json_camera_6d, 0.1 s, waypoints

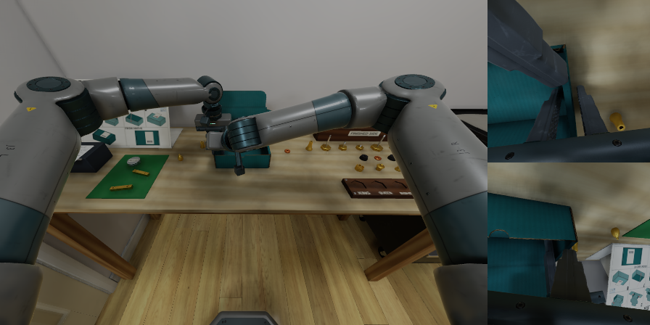R -102 -57 615, -40 3 92, -92 0 -40, 0. L -110 -49 702, 0 70 71, -100 2 -2, 28. Base. Head 0 40. Camera 450, 0 -76 -65
{"right": {"position": [-0.102, -0.057, 0.615], "rotation": [0.011, 1.000, -0.027, -0.916, 0.000, -0.402], "gripper": 0.000}, "left": {"position": [-0.110, -0.049, 0.702], "rotation": [0.028, 0.710, -0.703, -1.000, 0.020, -0.019], "gripper": 0.028}, "base": [0.000, 0.000, 0.000], "head": [-0.001, 0.701]}

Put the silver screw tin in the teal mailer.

{"right": {"position": [-0.054, -0.069, 0.601], "rotation": [-0.126, 0.983, -0.133, -0.926, -0.164, -0.339], "gripper": 0.000}, "left": {"position": [-0.117, -0.099, 0.645], "rotation": [0.033, 0.711, -0.703, -0.999, 0.031, -0.015], "gripper": 0.028}, "base": [0.000, 0.000, 0.000], "head": [-0.015, 0.698]}
